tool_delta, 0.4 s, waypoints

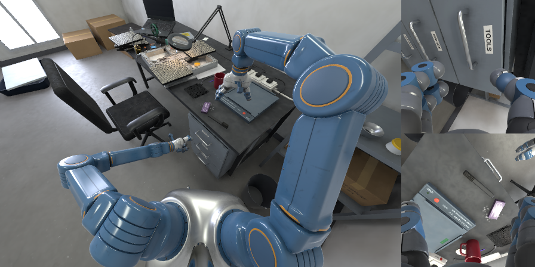R 148 406 485, 0 100 0, -100 0 9, 115, tips 0 -72 116, 15 70 117, -15 70 117. L -83 747 434, 72 49 48, 46 -87 20, 54, tips 0 39 116, 15 -38 118, -15 -37 118. Camera 901, 0 83 56, 100 0 0

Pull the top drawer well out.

R500500500 L499485563470512485501t500501500i500500501m500500501
